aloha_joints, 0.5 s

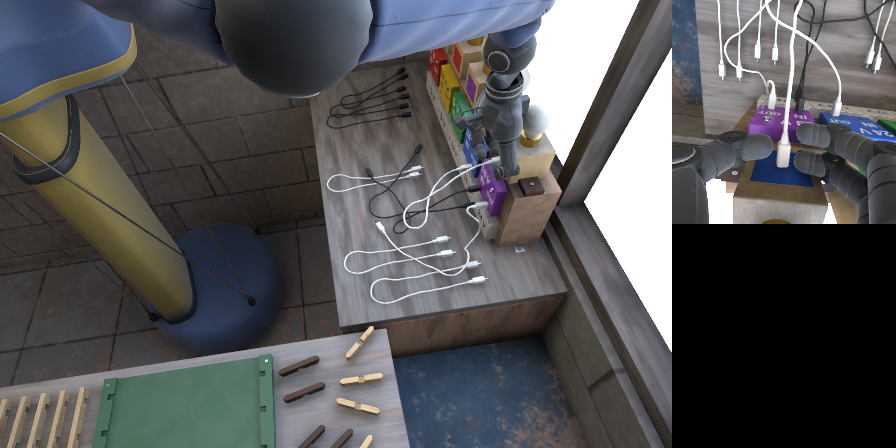R joints 91 62 -112 93 -65 -4 41, 757 -555 995, 9 -2 -100, 19 98 0, 21, tips 0 -22 159, 15 21 160, -15 21 160. Torso joints 912. Camera 297 -1047 1683, 14 57 -81, 93 -36 -10
[1.595, 1.085, -1.958, 1.616, -1.138, -0.071, 0.713, 0.14, 0.000, -0.022, 0.159, 0.015, 0.021, 0.160, -0.015, 0.021, 0.160, 0.912]

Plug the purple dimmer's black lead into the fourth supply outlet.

[1.609, 1.106, -1.949, 1.655, -1.160, -0.078, 0.730, 0.13, 0.000, -0.022, 0.159, 0.015, 0.021, 0.160, -0.015, 0.020, 0.160, 0.912]
